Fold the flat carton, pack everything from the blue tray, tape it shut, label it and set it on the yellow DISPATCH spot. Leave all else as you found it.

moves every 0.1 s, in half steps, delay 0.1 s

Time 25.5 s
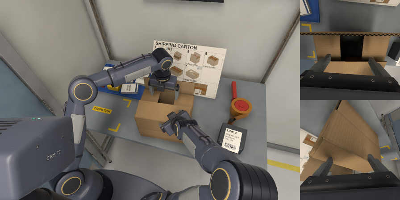C552 R503691368479573565415519451100e531598271 L498678394501600501594500467109e427618358

L441430553529498496500
L430446569536498496500
L432458577540498496500
L470478581533498497500
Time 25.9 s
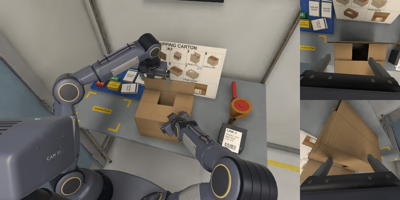C552 R503693368479573565415519451100e531599272 L487662405503598520595504469109e418610352

L503496587525498497500
R503506497496500501500 L521522572513500499500
L517540551
R501506494 L508562520e505524524
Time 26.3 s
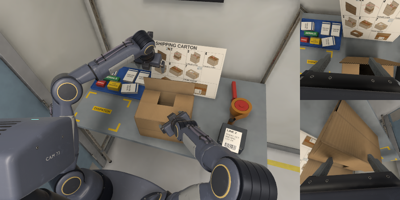C552 R503693368479574564415519450100e532599273 L485661422504593538595508470109e419612354

L499572494
L486550460
L477518436
L475500429
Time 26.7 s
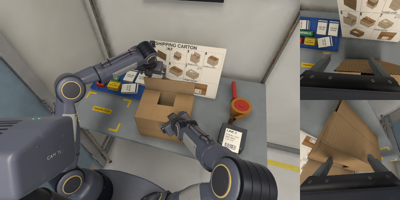C552 R503693368479574564415519450100e532599272 L485674422504592538595508470109e417613356

L477500429498500502500
L480512432483502504500
L480526432467502511500
L483542439462502514500
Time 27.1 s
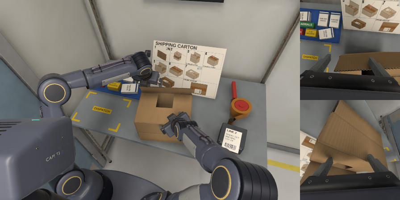C552 R503693367479574564416519450101e531599272 L479675408503594535595508471109e410607350

L486552450463504512500
L490554463465504511500
L491548474471504510500
L490536469482504508500
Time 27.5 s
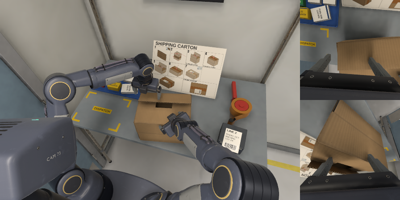C552 R503693367478574563416518449101e532599272 L477685398495599511595508469109e412611355

L487522464e493502505
L491514474
L494514489498502502500
L499510496
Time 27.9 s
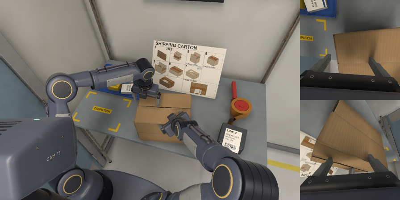C552 R503693367478574563416518449101e532599273 L475690393492600504594508468109e412612356

hold
L498504498
hold
L499504496500500502500
L497500487498490500500
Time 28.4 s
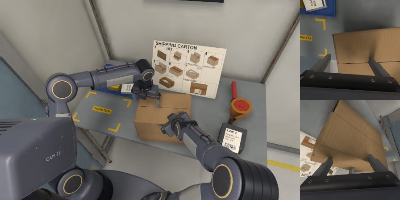C552 R503693367478574563416518449101e532599273 L475691393493600503594508468109e412612357

L495498478497480495500
L494502472496476491500
R505498497 L495508474495478487500
R519472490 L500516484496488481500
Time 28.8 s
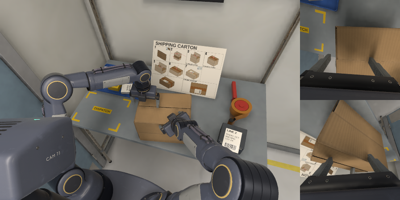C552 R503693367478574563416518449101e532599273 L474691389498600501599502483109e409610355

R534442483 L504520493495498474500
R555436475496500499500 L505520495496500472500
R569450476495492497494 L505518497496500472500
R588476470492476492500 L504514499496502481500
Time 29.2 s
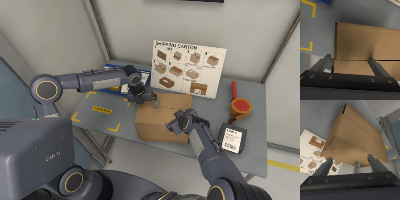C552 R512682364479576562416518449100e527597262 L475695388518598498597482487109e401609354

R599508458485458486489 L502508500497502493500
R608528448479448483500
R610536444477446483493
R611538442479444483500
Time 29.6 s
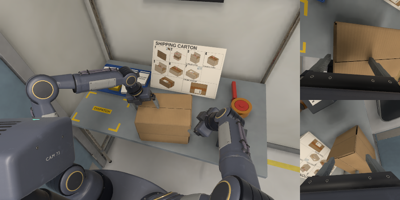C552 R533684355470584544438518423084e529598262 L475696388525597496596475486109e397610354

R609538442483444486493
R611538442486444491500
R610536446489444494493
R610536446491444494500
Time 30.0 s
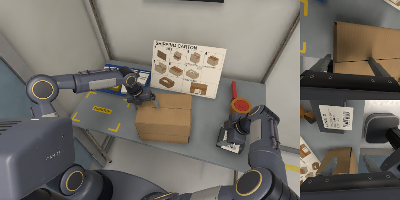C552 R557692343463591520476512404070e543605267 L475696388525597496596475486109e397610354

R610536446493444496493
R612536445493444496500
R614536445493442496494e564572526
R612536447493444496500
